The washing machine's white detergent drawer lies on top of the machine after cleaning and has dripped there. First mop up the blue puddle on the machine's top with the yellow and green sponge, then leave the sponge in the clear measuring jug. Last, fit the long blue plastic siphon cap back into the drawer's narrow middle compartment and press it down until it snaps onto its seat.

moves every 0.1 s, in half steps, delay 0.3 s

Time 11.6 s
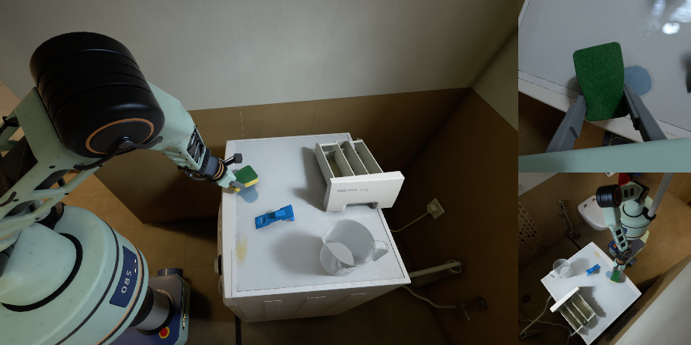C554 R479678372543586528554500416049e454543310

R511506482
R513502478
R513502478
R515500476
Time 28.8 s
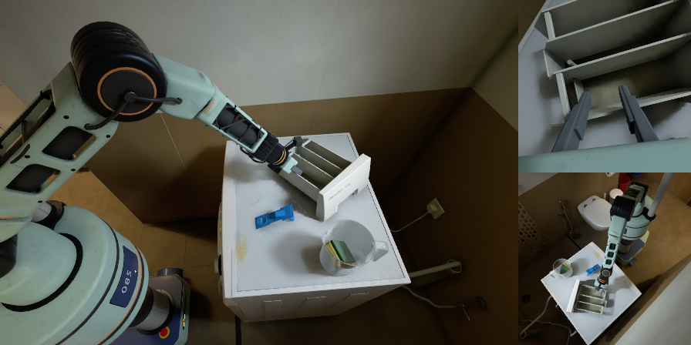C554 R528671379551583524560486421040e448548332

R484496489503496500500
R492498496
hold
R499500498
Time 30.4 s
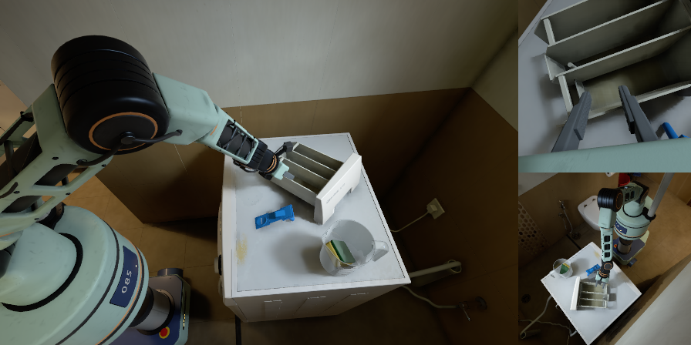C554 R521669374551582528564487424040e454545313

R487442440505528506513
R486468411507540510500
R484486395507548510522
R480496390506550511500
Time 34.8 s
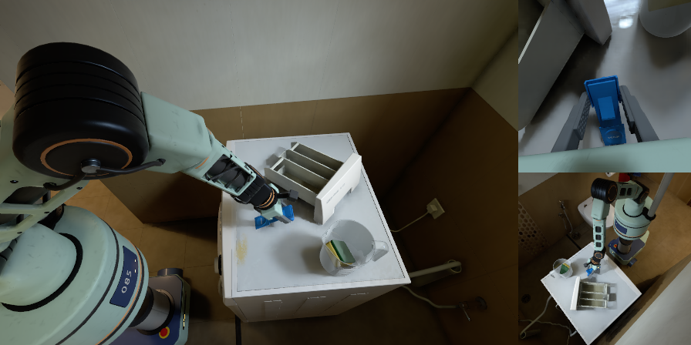C554 R518674337549587505511500401040e454541300

R500466503499498498500
R499436506496494501500
R499414516490484503500
R500410527485474504500
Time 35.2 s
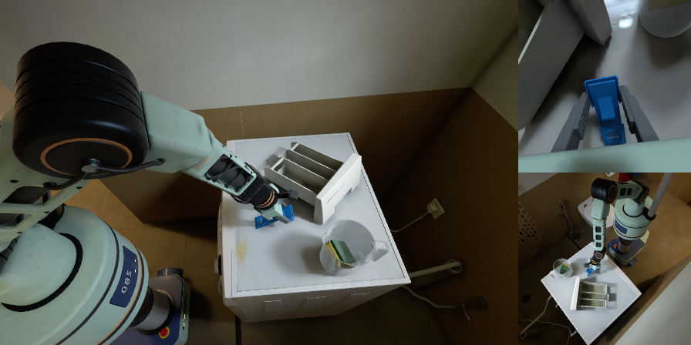C554 R518674337549587505511500401040e454541300

R503418538479464506500
R502422543476458505500
R501430544475454506500
R499438546473452508500
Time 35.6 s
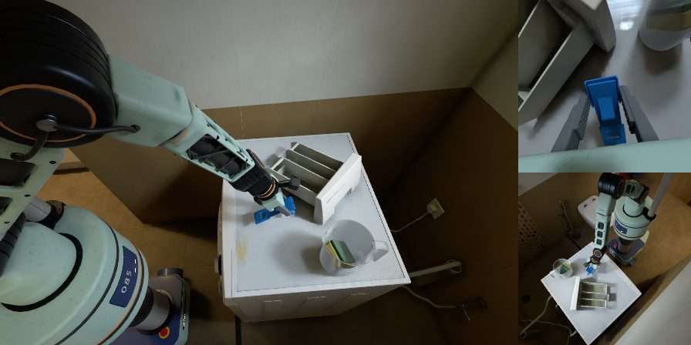C554 R518663339548588505519495402040e447533305

R499448546473452508500
R500456547473452508500
R500468547473452508500
R500476547474450509500
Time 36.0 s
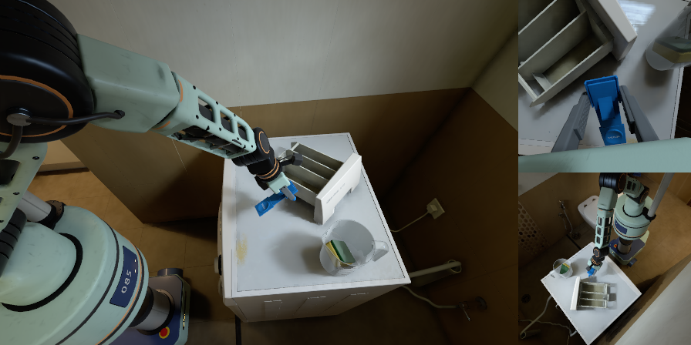C554 R519653346544590503541483410040e444529303

R500486547474450509500
R501490544476450508500
R501494544476450508500
R500498547477450510500
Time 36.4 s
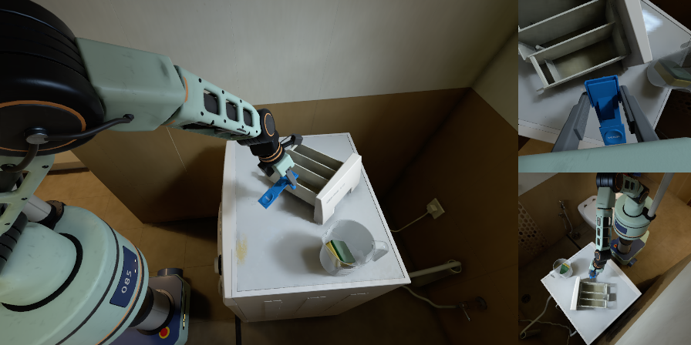C554 R519648353540592501562474426040e446530300

R500498547477450510500
R500500547479450508500
R500500547480450510500
R500502547480450510500
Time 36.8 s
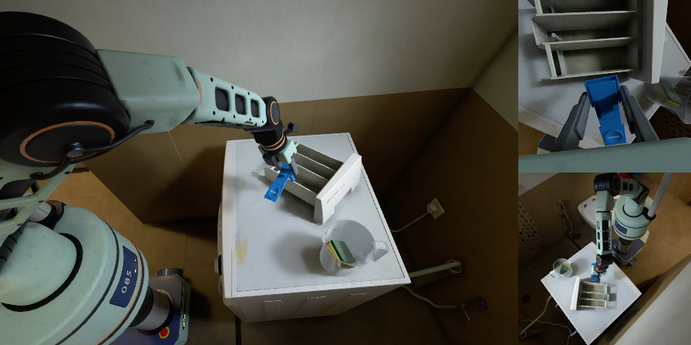C554 R519647359536593500578470445040e449535300

R502502546480450510500
R502502546480450510500
R501502544483450510500
R500502547483448510500
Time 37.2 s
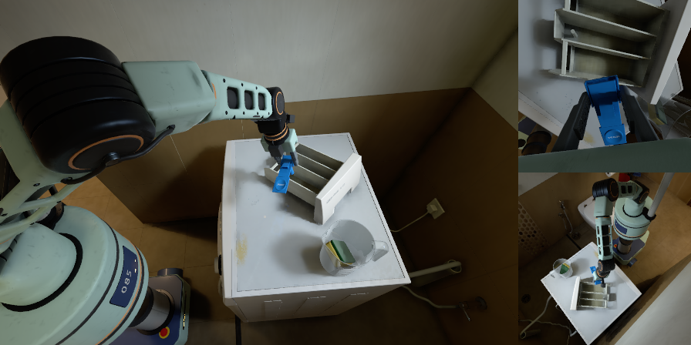C554 R520647367530595498592470474040e453540302

R501504544483448510500
R500504547483448510500
R501504544484448512500
R499504546484448512500
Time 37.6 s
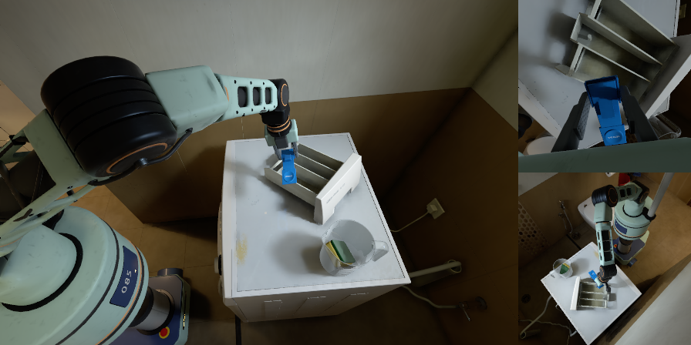C554 R520648373526596496597474502040e457546305

R499504546484448512500
R499504546487448512500
R500506547487448512500
R502506546487448512500
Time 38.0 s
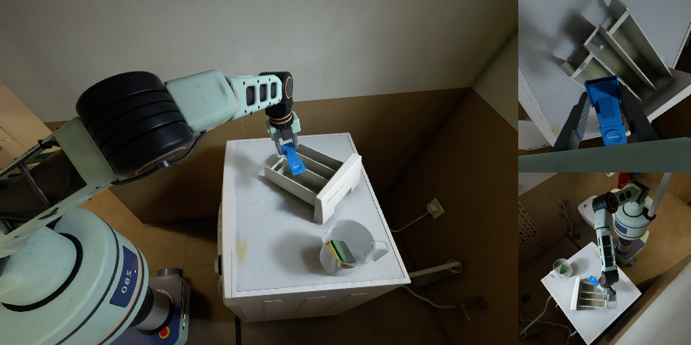C554 R520648380521598494594481530040e460553310

R502508546487448512500
R500508547487448512500
R502516539490454513500
R503528530492464509500
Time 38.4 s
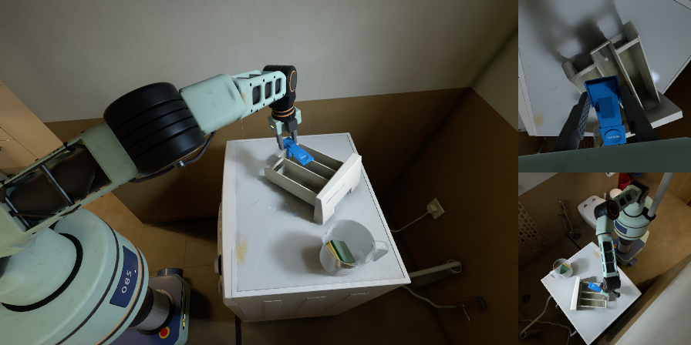C554 R520649387517598492583490555040e462560316

R502530519495476506500
R502524509
hold
hold
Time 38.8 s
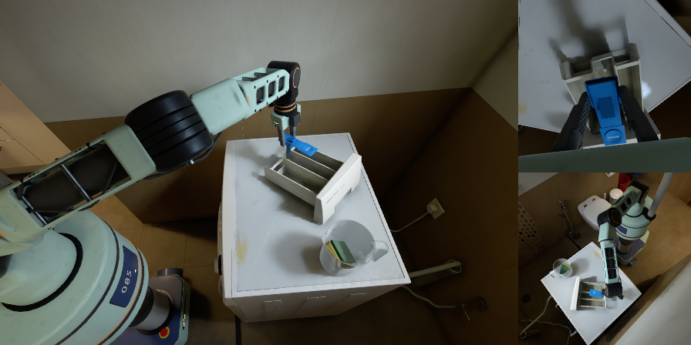C554 R521651393513599491570498571040e462568323

R500500500
hold
hold
hold
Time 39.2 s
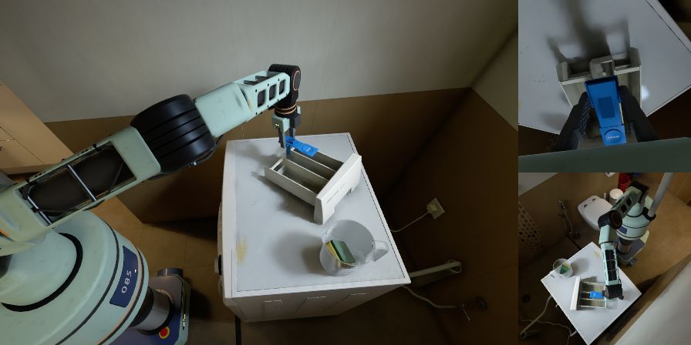C554 R521654394512599490566500575040e462571325

hold
hold
hold
hold
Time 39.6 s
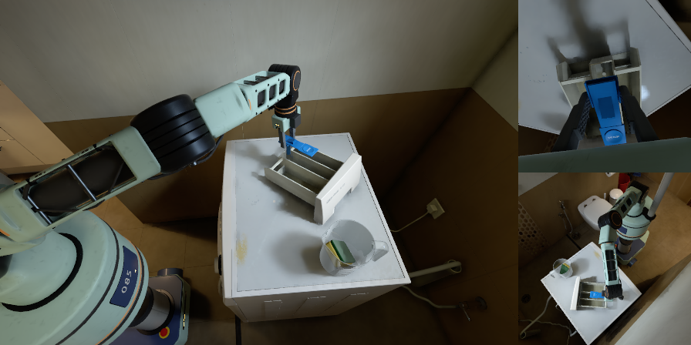C554 R521654394512599490566500575040e462571325

R500514497500498500500
R500528497
R502540496
R504542495
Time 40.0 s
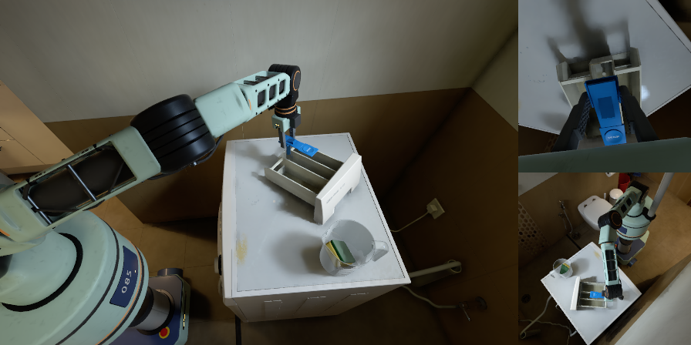C554 R521654394512599490566500575040e462571325

R502536496
R503528498
R502524499
R502520499
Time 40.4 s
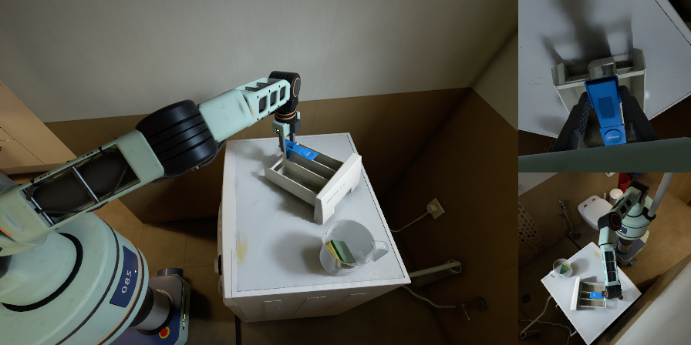C554 R521660393512599490565500576040e463574325

R500514497
hold
hold
R500500500
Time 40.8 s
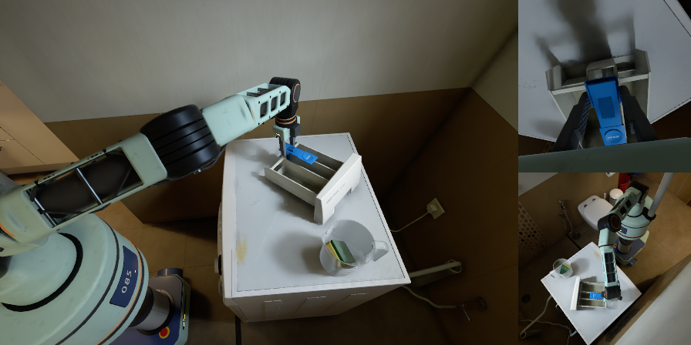C554 R522664393512599490565500576040e464576325

hold
hold
R500506500
R500514497500500500515
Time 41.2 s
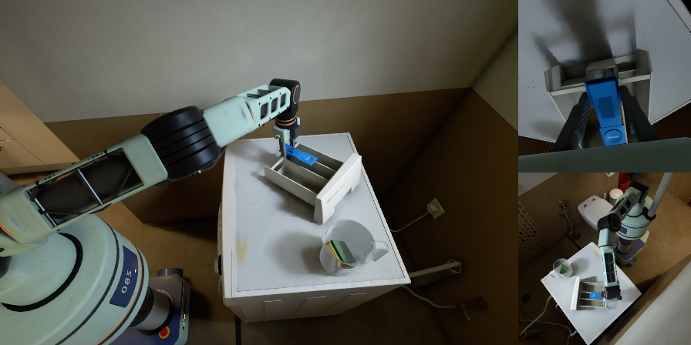C554 R522665393512599490565500576040e464576325

R500514497500500500506
hold
R500504500
hold
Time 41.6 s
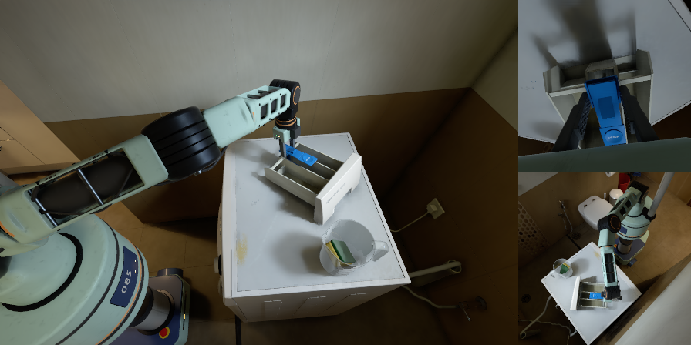C554 R522666393512599490565500576040e464577325

R500500500500500500466
hold
hold
hold
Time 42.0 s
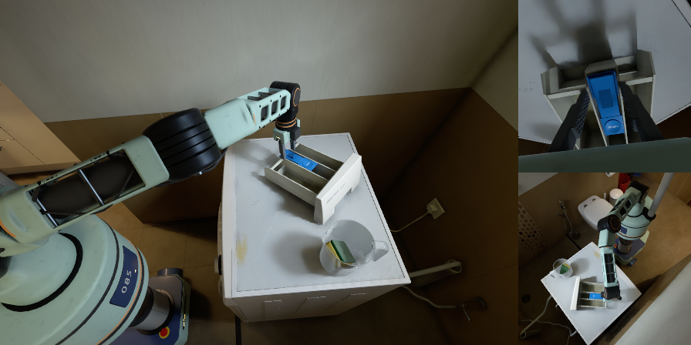C554 R522667393512599490565500576046e464578325

R495502504504500505500
R489506508510500510500
R481510514516500518500
R476514518521500524500
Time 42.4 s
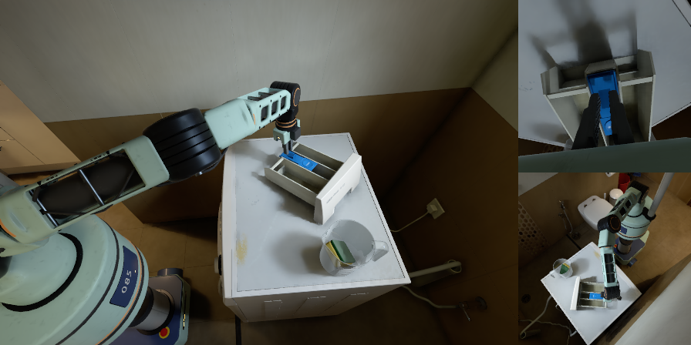C554 R522667393512599490565500576012e464578325

R478514517520500523500
R486518511513500518500
R492520506508500511500
R497520502
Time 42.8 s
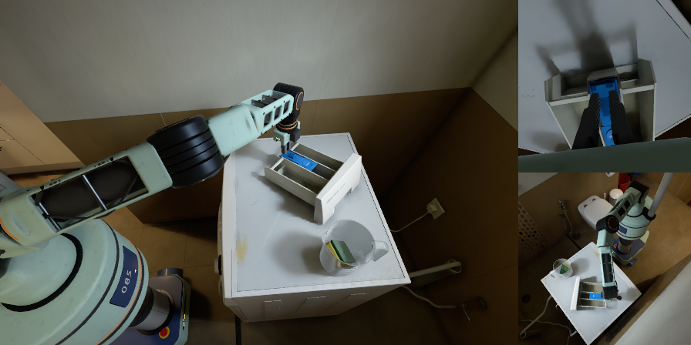C554 R520668395503600498565500576012e465580323

R500522500
R502522499
R502524496
hold
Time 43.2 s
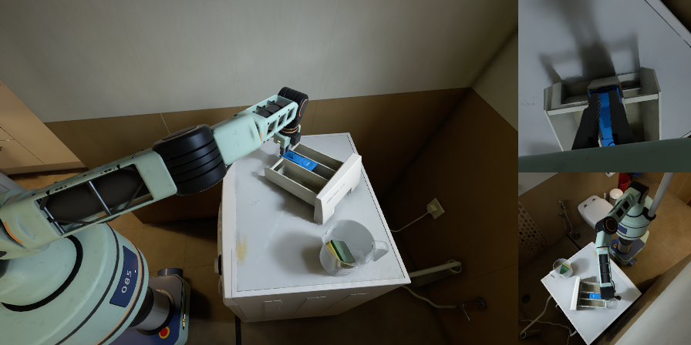C554 R518671396497600502565500576012e466584322

hold
hold
hold
hold
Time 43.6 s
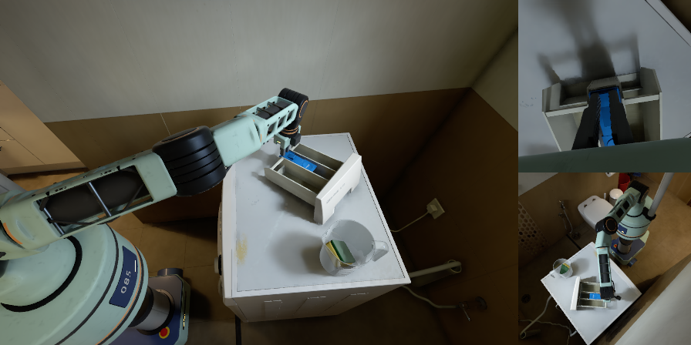C554 R518672396497600503565500576012e467585322

R497494500
R497470500498500501514
R507454492
R521444482
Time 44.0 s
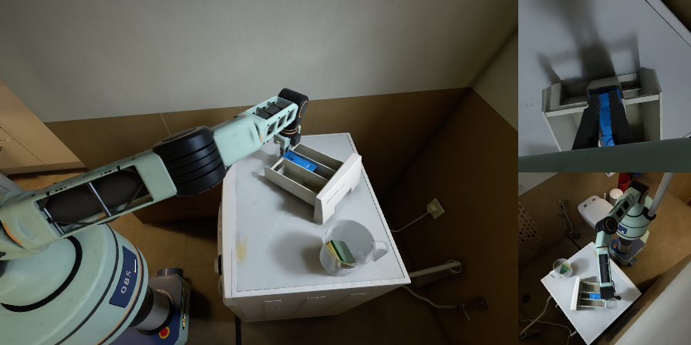C554 R518672396497600503565500576012e467585322

R534456469
R542478463
R536500471
R521514482
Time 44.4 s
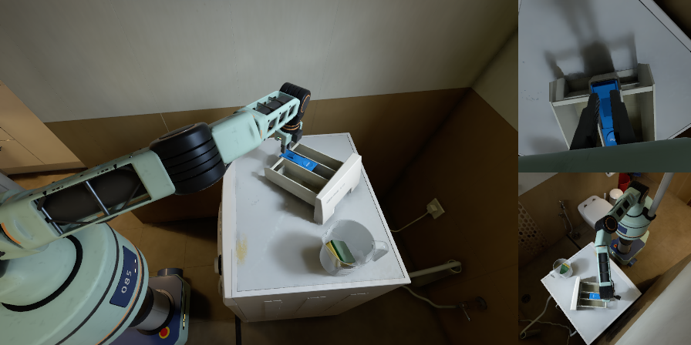C554 R520666395497600502565500576023e466582321

R510522490
R504524495
R502518496
hold
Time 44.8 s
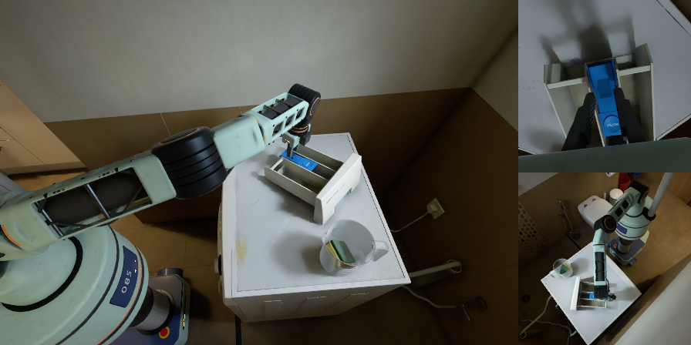C554 R525665390497600502565500576026e467583319

hold
R500500500502500499474
hold
hold
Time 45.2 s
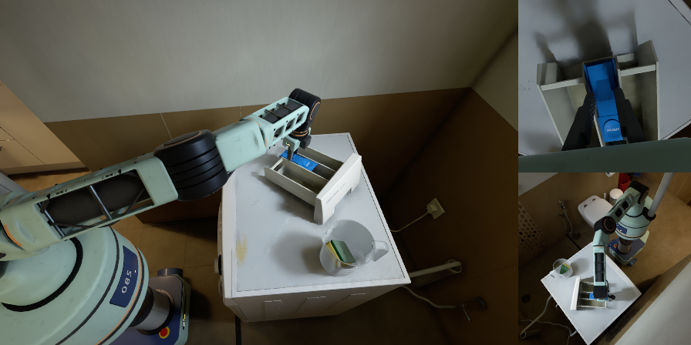C554 R525668390497600502565500576026e467585319

hold
hold
hold
hold
